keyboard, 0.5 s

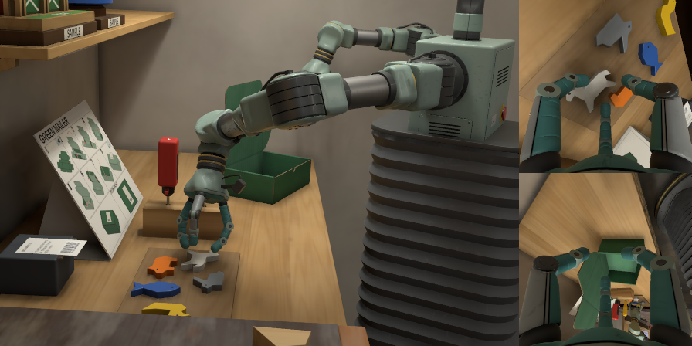R 152 367 2102, -35 92 -17, 44 0 -90, 54, tips 0 -35 147, 30 17 147, -30 17 146. L -101 514 1290, -11 87 -49, -19 -50 -85, 54, tips 0 35 146, 31 -18 147, -30 -17 147. Base. Camera 1438, 1 27 96, 100 -5 0

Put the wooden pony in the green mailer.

L> f20 w1 x7 thumb 0 -3 0 index -4 2 0 middle 3 2 0
